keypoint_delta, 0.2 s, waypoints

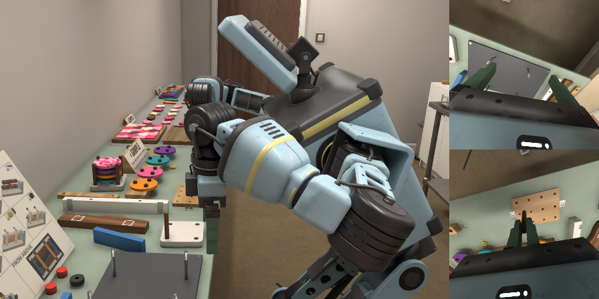R -74 471 1337, 0 100 1, -5 1 -100, 11. L -21 402 719, 0 100 0, 10 0 -100, 110. Base. Camera 604, 0 32 95, 100 -2 0

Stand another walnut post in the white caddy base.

R501500446499500488500500509 L500500500500500500500500500 B500500500
